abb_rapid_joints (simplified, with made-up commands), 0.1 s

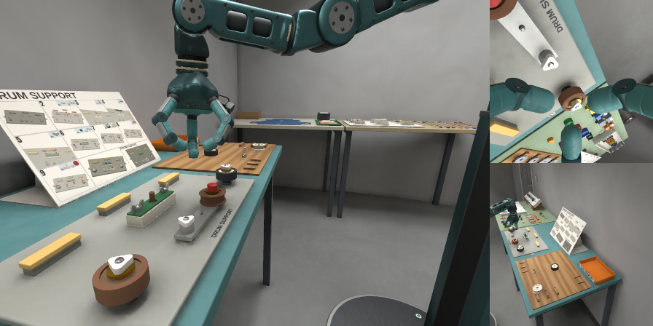R joints -34 59 39 -7 -94 -92, 528 386 140, -28 47 -84, -52 65 55, 31, tips 0 -25 136, 21 12 137, -21 12 137. Torso joints 743. Base. Camera 310 720 234, 34 -90 -28, -94 -35 -1
MoveAbsJ [-34.2,58.9,39.1,-6.7,-93.8,-92.4], v10, fine, tool0;
g_MoveTo 31.5;
Set_thumb [0.0,-24.6,136.3];
Set_index [20.6,11.9,136.6];
Set_middle [-20.6,11.9,136.6];
Set_torso [743.5];
Set_base [0.0,0.0,0.0];

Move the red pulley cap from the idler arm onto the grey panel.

MoveAbsJ [-34.7,56.1,44.5,-8.6,-92.3,-101.1], v300, fine, tool0;
g_MoveTo 31.6;
Set_thumb [0.0,-24.5,137.1];
Set_index [20.6,12.5,136.7];
Set_middle [-20.5,12.4,136.8];
